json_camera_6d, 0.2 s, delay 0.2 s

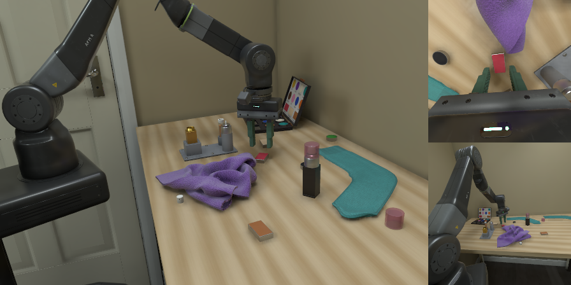R 127 0 977, 8 94 34, -90 -8 43, 38. Base. Camera 391, -8 -94 -34
{"arm": {"position": [0.127, 0.000, 0.977], "rotation": [-0.430, 0.344, -0.835, -0.899, -0.078, 0.431], "gripper": 0.038}, "base": [0.000, 0.000, 0.000]}

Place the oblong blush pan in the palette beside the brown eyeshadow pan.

{"arm": {"position": [0.127, 0.006, 0.976], "rotation": [-0.431, 0.340, -0.836, -0.898, -0.078, 0.432], "gripper": 0.038}, "base": [0.000, 0.000, 0.000]}
